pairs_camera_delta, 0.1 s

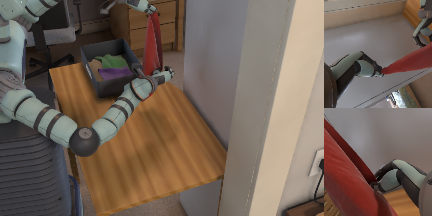R 4 -150 1579, -1 -42 91, 100 -6 -1, 13, tips 13 26 104, 18 51 105, 4 51 105. L -36 -342 1435, 50 4 86, -79 -39 48, 0, tips 10 -37 105, 18 -38 104, 6 -42 107. Base. Camera 1877, 0 -78 -63

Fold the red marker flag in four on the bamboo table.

R: position x=-2 y=+0 z=+1 grip=-8 thumb thumb_x=+0 thumb_y=+4 thumb_z=+0 index index_x=+0 index_y=-4 index_z=+0 middle middle_x=+0 middle_y=-4 middle_z=+0 | L: position x=+0 y=+0 z=+0 thumb thumb_x=+5 thumb_y=-24 thumb_z=-11 index index_x=-3 index_y=+14 index_z=-7 middle middle_x=-2 middle_y=+11 middle_z=-6 | base forward=+0 left=+0 turn_left=+0.0
